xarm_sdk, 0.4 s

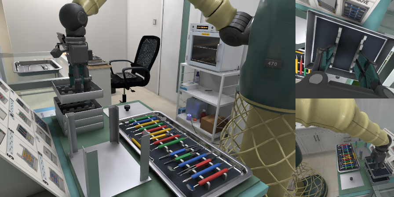R 801 -443 153, 0 0 -100, -21 -98 0, 66. Camera 1109 223 375, -66 -67 -35, -72 69 3
arm.set_servo_cartesian([800.6, -443.2, 152.7, -179.7, -0.1, -12.0])
arm.set_gripper_position(499)

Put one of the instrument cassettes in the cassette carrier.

arm.set_servo_cartesian([822.8, -343.5, 188.6, -179.9, -0.1, -12.0])
arm.set_gripper_position(439)
